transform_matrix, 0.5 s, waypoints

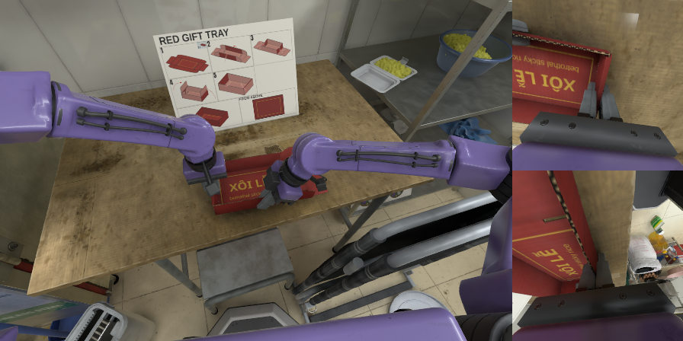R 414 -58 22, -4 50 -86, -100 -9 -1, 5. L 469 72 27, 0 -4 -100, -9 99 -4, 12. Base. Head -6 54. Camera 122 -8 575, 58 -6 -81, -11 -99 0
right matrix: 0.085 -0.996 -0.039 0.414 -0.860 -0.093 0.501 -0.058 -0.503 -0.009 -0.864 0.022; gripper: 0.005
left matrix: -0.996 -0.094 0.004 0.469 -0.094 0.995 -0.043 0.072 0.000 -0.043 -0.999 0.027; gripper: 0.012
base: 0.000 0.000 0.000
head: -0.108 0.943

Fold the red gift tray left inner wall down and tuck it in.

right matrix: 0.084 -0.996 -0.042 0.415 -0.862 -0.094 0.498 -0.059 -0.500 -0.005 -0.866 0.021; gripper: 0.000
left matrix: -0.995 -0.093 -0.022 0.468 -0.095 0.963 0.252 0.083 -0.002 0.253 -0.967 0.024; gripper: 0.000
head: -0.110 0.942
